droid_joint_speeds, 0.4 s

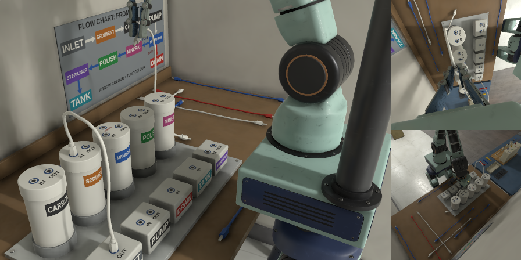R joints 5 23 -20 84 20 82 55, 502 -104 380, -4 24 -97, -99 -12 1, 14. Torso joints 434. Base. Camera -107 682 626, 43 -77 -48, -87 -49 1

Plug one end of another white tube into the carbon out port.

[-0.57, 0.35, 0.01, -0.87, -0.47, 0.21, 0.71, 1.00, 0.000, 0.000, 0.000, 0.000]
